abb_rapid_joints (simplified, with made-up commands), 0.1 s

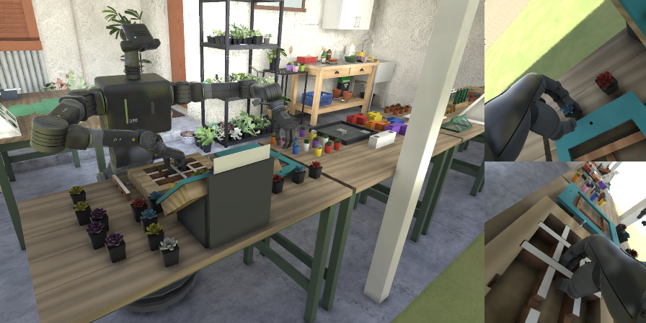R joints 94 31 -107 125 71 -31 9, 308 50 38, 2 15 -99, -2 99 15, 12, tips 15 32 124, 24 59 126, 6 59 126, -11 43 57, -22 42 51. L joints 100 72 -86 94 77 -64 25, 551 419 164, 0 0 -100, -100 0 0, 25, tips 15 -27 124, 24 -66 125, 7 -67 125, -10 -40 66, -22 -39 60. Torso joints 229. Base. Camera 1403 -457 627, -72 56 -41, 60 80 3
T_ROB_R: MoveAbsJ [94.3,31.3,-106.8,125.2,70.7,-31.4,9.0], v10, fine, tool0;
T_ROB_R: g_MoveTo 12.1;
T_ROB_R: Set_thumb [14.5,32.0,124.5];
T_ROB_R: Set_index [24.0,59.2,125.9];
T_ROB_R: Set_middle [5.7,59.0,126.2];
T_ROB_R: Set_ring [-10.5,42.9,56.6];
T_ROB_R: Set_little [-22.1,41.8,51.3];
T_ROB_L: MoveAbsJ [100.3,71.6,-85.8,93.9,76.9,-64.2,25.1], v10, fine, tool0;
T_ROB_L: g_MoveTo 24.9;
T_ROB_L: Set_thumb [14.8,-26.5,124.2];
T_ROB_L: Set_index [23.7,-66.4,125.2];
T_ROB_L: Set_middle [6.6,-66.5,125.1];
T_ROB_L: Set_ring [-10.1,-40.3,66.1];
T_ROB_L: Set_little [-21.6,-39.3,59.5];
Set_torso [228.9];
Set_base [0.0,0.0,0.0];

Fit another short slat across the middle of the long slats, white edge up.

T_ROB_R: MoveAbsJ [97.2,31.5,-106.7,126.1,73.6,-31.4,9.0], v150, fine, tool0;
T_ROB_R: g_MoveTo 15.0;
T_ROB_R: Set_thumb [14.5,30.6,124.5];
T_ROB_R: Set_index [24.0,61.7,125.9];
T_ROB_R: Set_middle [5.7,61.5,126.2];
T_ROB_R: Set_ring [-10.7,43.1,56.5];
T_ROB_R: Set_little [-21.4,41.0,51.7];
T_ROB_L: MoveAbsJ [100.4,71.6,-85.8,94.0,76.9,-64.3,25.1], v10, fine, tool0;
T_ROB_L: g_MoveTo 25.0;
T_ROB_L: Set_thumb [14.8,-26.7,124.2];
T_ROB_L: Set_index [24.2,-66.1,125.2];
T_ROB_L: Set_middle [6.5,-66.1,125.1];
T_ROB_L: Set_ring [-10.2,-40.4,66.2];
T_ROB_L: Set_little [-21.1,-39.3,59.7];
